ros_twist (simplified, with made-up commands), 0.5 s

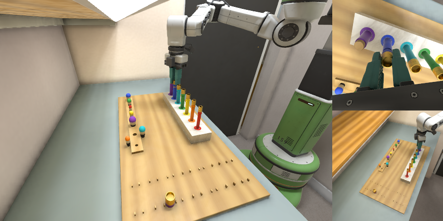R 800 -100 1057, -1 0 -100, -50 87 0, 20. Camera 1030 531 1293, -24 -83 -51, -96 28 1

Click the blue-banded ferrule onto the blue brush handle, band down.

twist: {linear: {x: -0.001, y: 0.000, z: -0.029}, angular: {x: 0.00, y: 0.00, z: 0.00}}
gripper: {position: 0.000}
